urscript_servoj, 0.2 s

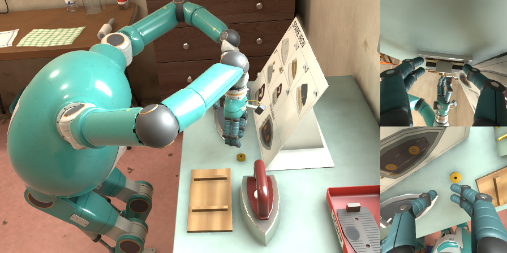R joints 140 71 -92 103 -68 88 -6, 509 -172 55, 0 0 -100, -41 -91 0, 26, tips 0 -22 146, 12 21 147, -12 21 147. L joints 112 79 -77 111 -43 45 39, 491 51 25, -4 -79 -61, 100 0 -7, 76, tips 0 47 146, 12 -46 147, -12 -46 147. Torso joints 321. Base. Camera 495 -1163 830, -10 80 -59, 99 5 -9
servoj([2.4441, 1.2384, -1.5977, 1.7939, -1.1869, 1.5442, -0.1036]) # right
rq_move(202) # right
set_thumb([0.000, -0.022, 0.146]) # right
set_index([0.012, 0.021, 0.147]) # right
set_middle([-0.012, 0.021, 0.147]) # right
servoj([1.9546, 1.3730, -1.3512, 1.9293, -0.7472, 0.7846, 0.6888]) # left
rq_move(102) # left
set_thumb([0.000, 0.047, 0.146]) # left
set_index([0.012, -0.046, 0.147]) # left
set_middle([-0.012, -0.046, 0.147]) # left
set_torso([0.321])
set_base([0.000, 0.000, 0.0000])

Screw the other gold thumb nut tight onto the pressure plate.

servoj([2.3925, 1.2812, -1.5544, 1.7904, -1.2164, 1.5698, -0.6179]) # right
set_index([0.012, 0.022, 0.147]) # right
servoj([1.9426, 1.3605, -1.3627, 1.9186, -0.7459, 0.7937, 0.6882]) # left
rq_move(103) # left
set_index([0.012, -0.045, 0.147]) # left
set_torso([0.322])
